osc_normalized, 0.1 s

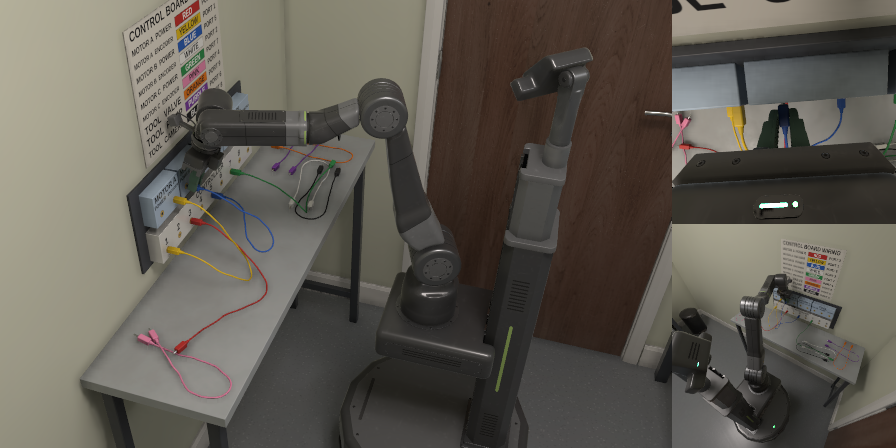R 636 112 216, 32 -1 -95, -1 -100 0, 13. Base. Camera -84 1382 1177, 22 -77 -60, -96 -29 1

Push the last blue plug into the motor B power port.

[0.013, 0.000, 0.001, 0.000, 0.000, 0.000, 1.00, 0.000, 0.000, 0.000]
